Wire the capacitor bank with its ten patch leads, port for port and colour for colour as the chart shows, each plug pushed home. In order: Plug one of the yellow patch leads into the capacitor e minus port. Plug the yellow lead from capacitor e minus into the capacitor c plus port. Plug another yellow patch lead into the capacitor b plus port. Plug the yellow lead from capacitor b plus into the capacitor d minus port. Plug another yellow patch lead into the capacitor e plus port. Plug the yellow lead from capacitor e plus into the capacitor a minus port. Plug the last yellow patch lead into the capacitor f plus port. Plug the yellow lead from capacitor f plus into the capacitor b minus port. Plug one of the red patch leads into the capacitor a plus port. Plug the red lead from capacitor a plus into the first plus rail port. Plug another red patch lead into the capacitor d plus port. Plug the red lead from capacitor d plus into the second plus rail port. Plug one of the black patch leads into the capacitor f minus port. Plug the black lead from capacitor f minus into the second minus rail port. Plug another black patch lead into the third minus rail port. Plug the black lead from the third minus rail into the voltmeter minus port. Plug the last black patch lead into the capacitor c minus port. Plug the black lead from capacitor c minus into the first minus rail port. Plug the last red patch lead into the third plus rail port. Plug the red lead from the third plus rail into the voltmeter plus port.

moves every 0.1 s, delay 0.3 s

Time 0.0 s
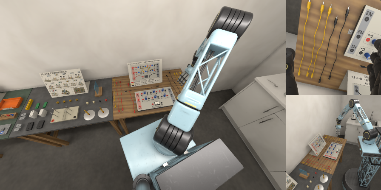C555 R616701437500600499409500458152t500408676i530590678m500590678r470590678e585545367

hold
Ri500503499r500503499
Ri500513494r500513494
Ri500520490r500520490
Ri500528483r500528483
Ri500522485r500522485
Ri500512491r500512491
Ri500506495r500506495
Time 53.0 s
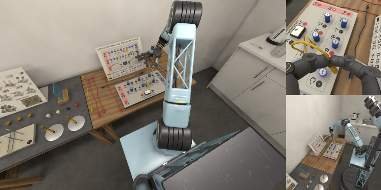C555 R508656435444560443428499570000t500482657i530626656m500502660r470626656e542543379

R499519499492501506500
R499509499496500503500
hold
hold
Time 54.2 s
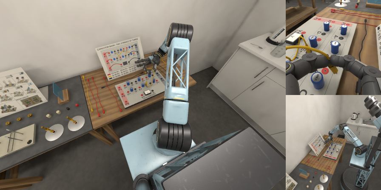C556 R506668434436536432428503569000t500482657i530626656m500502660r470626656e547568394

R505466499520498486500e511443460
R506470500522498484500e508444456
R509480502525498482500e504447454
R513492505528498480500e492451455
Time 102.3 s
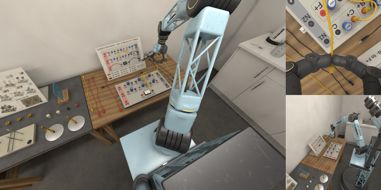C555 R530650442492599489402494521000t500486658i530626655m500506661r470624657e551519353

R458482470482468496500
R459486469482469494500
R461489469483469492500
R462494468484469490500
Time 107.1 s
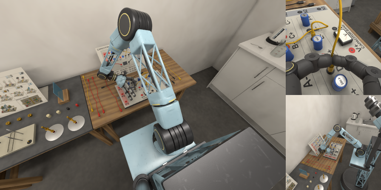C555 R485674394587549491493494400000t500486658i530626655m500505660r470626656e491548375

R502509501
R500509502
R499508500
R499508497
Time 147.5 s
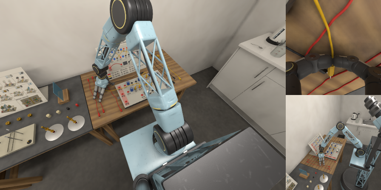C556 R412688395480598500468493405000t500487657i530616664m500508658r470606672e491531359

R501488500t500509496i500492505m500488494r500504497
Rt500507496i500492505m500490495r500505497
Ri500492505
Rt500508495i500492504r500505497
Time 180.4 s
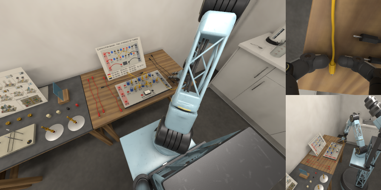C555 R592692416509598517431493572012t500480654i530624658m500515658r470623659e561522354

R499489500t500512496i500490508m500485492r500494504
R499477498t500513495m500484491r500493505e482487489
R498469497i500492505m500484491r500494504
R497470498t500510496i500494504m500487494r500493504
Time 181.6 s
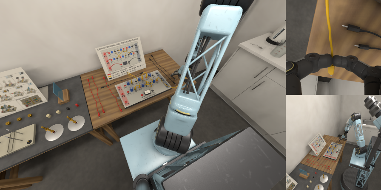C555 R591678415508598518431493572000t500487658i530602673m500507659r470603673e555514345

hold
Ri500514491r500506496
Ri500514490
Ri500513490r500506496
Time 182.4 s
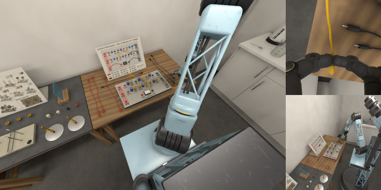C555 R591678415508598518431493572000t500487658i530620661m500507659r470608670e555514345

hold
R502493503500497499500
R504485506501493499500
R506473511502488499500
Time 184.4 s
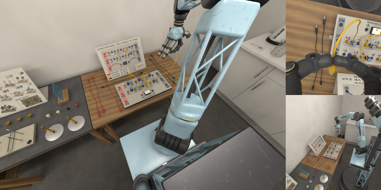C555 R552613428508598481424494435000t500487658i530625657m500507660r470614666e546506333

R442497496492469482500r500505496
R442504495494470481500r500505496
R443511495495470480500r500505496
R443521495498470479500r500505495
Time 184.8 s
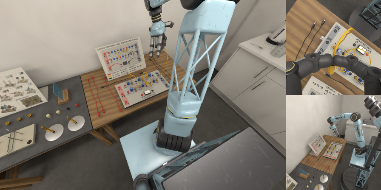C555 R532608427534591476453494412000t500487658i530625657m500508660r470616664e538508337

R445530495500471478500r500505495
R449542494502474479500r500505495
R454552495504476480500r500505495
R463560496505479483500
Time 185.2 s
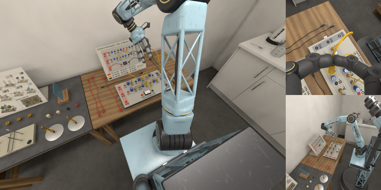C556 R507613425568573496499495400000t500488658i530625657m500508660r470621661e519513345

R471564497506483486500r500505495
R480567498506487488500e460540532
R486567499506489490500r500505495e462544531
R492560499504492493500e468541526
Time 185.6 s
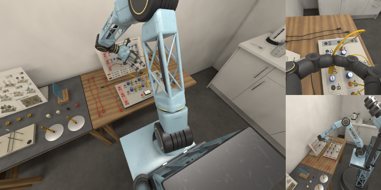C555 R491631425582554520527495404000t500488658i530625657m500508660r470620661e505521353

R495549498503495495500e474536520
R498535499503497497500e482527515
R499524500502498498500
R501512501r500505495
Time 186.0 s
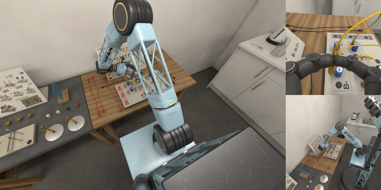C556 R484657424584539537542497409000t500488658i530625657m500508660r470620661e489538366

R501505501501499500500r500505495
R501501501r500505495
Rr500505496
hold
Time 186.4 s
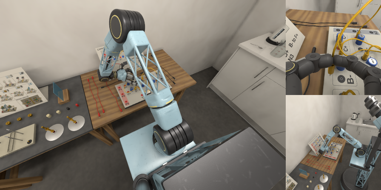C555 R483668424585535540544497410000t500488658i530625657m500508660r470624658e483547371

Rr500501499
R502499496500500501500r500498502
R504498490
R506498485499500501500
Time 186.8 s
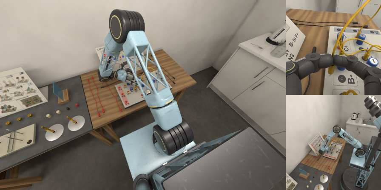C555 R483668424585535541544497410000t500488658i530625657m500508660r470628653e483547370

R506500483498500501500
R505504488
R505507495
R503507500
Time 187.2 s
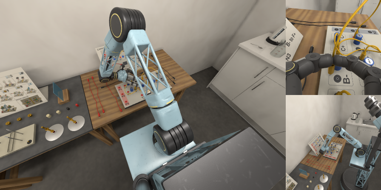C555 R485667420584536540545496411000t500488658i530625656m500508660r470625656e484544369

R502504501
hold
hold
hold
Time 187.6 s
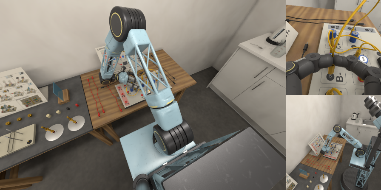C556 R486670418584537540545495411000t500488658i530625656m500508660r470626656e484545369

R500500500500500500500
R501502499
R501505499
R502507500
R502507501
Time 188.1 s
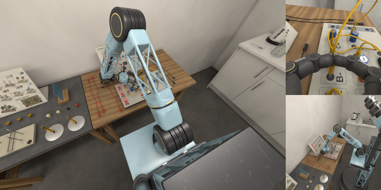C555 R486670418584537540544495411000t500488658i530625656m500508660r470626656e484545369

R503507501
R502507500
R499506499499500502500
R496504499497500505500
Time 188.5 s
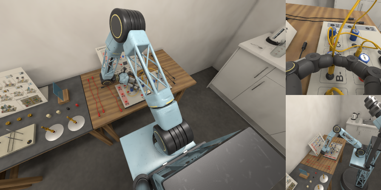C555 R487672418584537540544495411000t500488658i530625656m500508660r470626656e484546370

R495504499496500506500
R495505499496500506500e512495502
R494506499496500506500
R496508499497500506500
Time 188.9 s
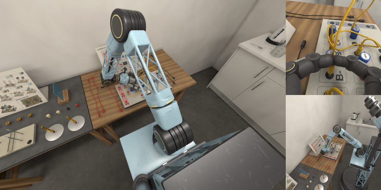C555 R487674418583540538544494411000t500488658i530625656m500508660r470626655e485546371

R496510498498500504500
R496514498
R499512500499501501500
R502508501
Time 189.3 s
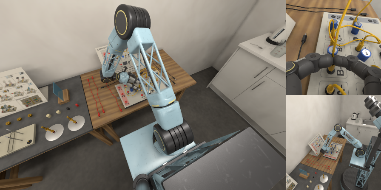C555 R485674418580549536545493411000t500488658i530625656m500508660r470626655e489544371

R501508501
R499508501
R500508499
R501508497
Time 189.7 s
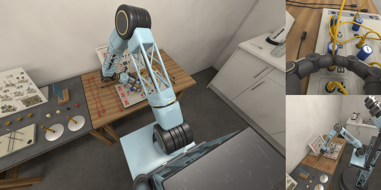C555 R485676418579550535544493411000t500488657i530625656m500509659r470626655e489544372

R501508498r500499501
R500508499r500499500
R500508500
hold
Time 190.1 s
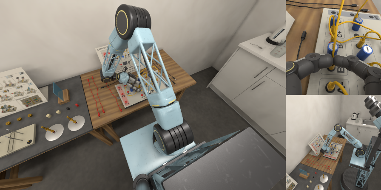C555 R485676418579551535544493411000t500487657i530626656m500508659r470626655e489544371

hold
R501506500t500499500i500500499m500501500r500499502
R501504500t500495501m500507501r500498503
R501501500t500491501i500501499m500513501r500498502
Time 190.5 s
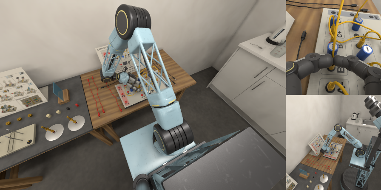C555 R485676418579550535544493411000t500487657i530626656m500508659r470625655e489544372

R501498501t500488501i500502498m500515501
R501497501m500508500r500501500
R499496500t500497500i500504496m500502500r500502498
R494493498m500498500
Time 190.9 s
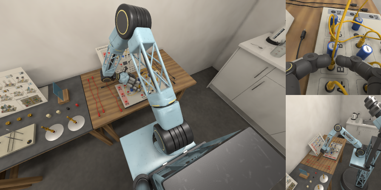C555 R485676417579551535544492411011t500482658i530622660m500517660r470625657e490544371

R488489495r500502498
R483486492500500502500t500501500r500503497
R481483491501500506500
R484481492502500513500e518475485
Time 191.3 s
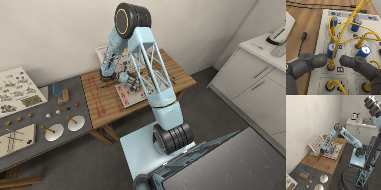C555 R483674417579551535544493411021t500477658i530622660m500521660r470622659e489543370

R488480493502500520500
R493480496502499525500r500503497
R494480497503498528500
R495480497503496529500
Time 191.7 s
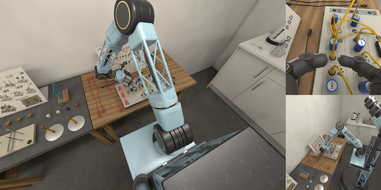C555 R476667413572560536545501411020t500477658i530622659m500520660r470621660e492536365

R496481497503495530500r500503497
R496480497503493529500
R496478497502492528500
R496476496502491526500r500503497
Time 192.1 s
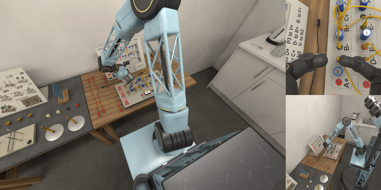C555 R473659412543580542544522413020t500477658i530622659m500520660r470620661e509519351

R497473497501491523500
R497469498499492518500r500503497
R498467500497495509500r500503497
R499467501495498502500r500503497
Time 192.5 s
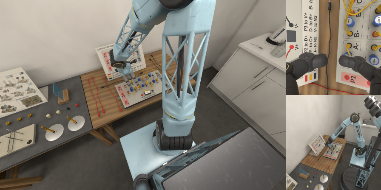C555 R470650411506587548540542419020t500477658i530622659m500520660r470619662e524505331

R494472501494501498500r500503497
R487478499493504497500e500501502
R475487498491507495500r500505496e493506520
R464497497489509494500r500506495
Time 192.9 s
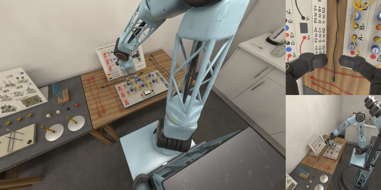C555 R468635411495590544539542418020t500477658i530622659m500520660r470616664e532499315

R455504497488512494500
R450508496488515495500r500505496
R446510495488517497500r500505496
R442514494488519499500r500505496
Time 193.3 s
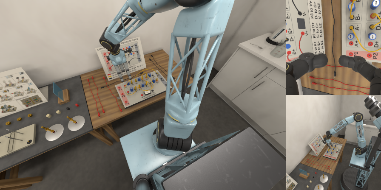C555 R455633409506595530531527409020t500477658i530622659m500520660r470619662e527503328

R440518495488520501500r500503497
R437522497489522504500
R436525499490524506500
R437528502493525508500
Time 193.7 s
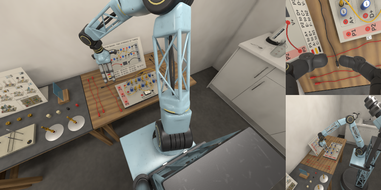C555 R434637407513598513509512401020t500477658i530622659m500520660r470623659e517513345

R439531506496526510500
R442534512499526512500
R445536519501526513500
R451536529504525512500
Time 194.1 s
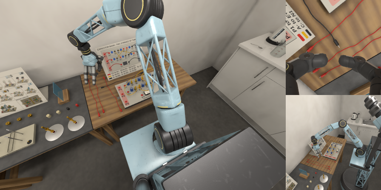C555 R405650407505600495469497405020t500477658i530622659m500520660r470624657e496533364

R457535536506524512500
R467530538506520510500
R477524537506515508500
R486515531506510506500
